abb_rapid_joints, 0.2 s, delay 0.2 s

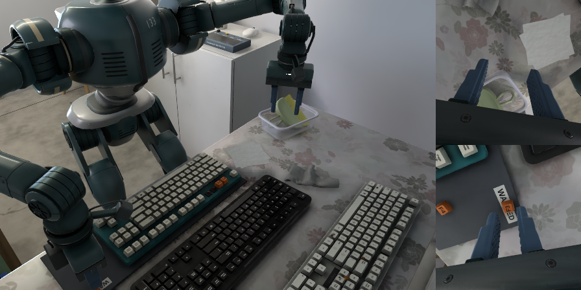R joints 94 56 -102 86 -87 81 121, 508 -345 57, 1 1 -100, 100 -2 1, 22. L joints 112 51 -106 102 103 -88 -5, 459 239 162, 1 0 -100, -81 -58 -1, 50. Torso joints 272. Base. Camera 912 -395 599, -61 53 -59, 66 75 0
T_ROB_R: MoveAbsJ [93.9,56.3,-101.6,86.3,-87.2,81.2,121.0], vmax, fine, tool0;
T_ROB_R: g_MoveTo 22.0;
T_ROB_L: MoveAbsJ [112.2,50.6,-105.7,102.5,103.5,-88.1,-4.7], vmax, fine, tool0;
T_ROB_L: g_MoveTo 49.9;
Set_torso [272.4];
Set_base [0.0,0.0,0.0];

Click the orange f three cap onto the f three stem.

T_ROB_R: MoveAbsJ [93.8,55.7,-104.2,86.1,-87.2,78.9,120.6], vmax, fine, tool0;
T_ROB_L: MoveAbsJ [112.2,50.6,-105.7,102.4,103.5,-88.2,-4.8], vmax, fine, tool0;
Set_base [-0.2,0.1,0.0];
